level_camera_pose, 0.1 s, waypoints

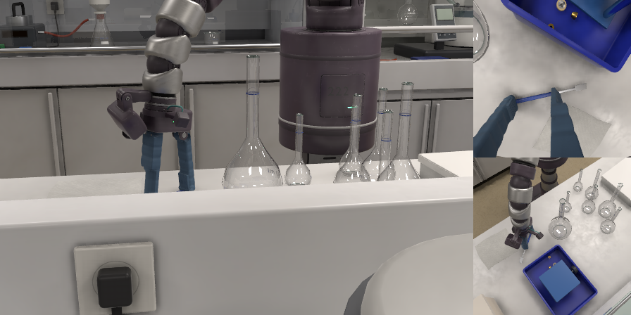R -179 420 1114, -11 99 -11, -70 -16 -69, 82. Camera 439, 0 29 96, 100 0 0
R455605529489599489430484431082

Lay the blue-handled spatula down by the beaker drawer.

R455605529489599489430484430093
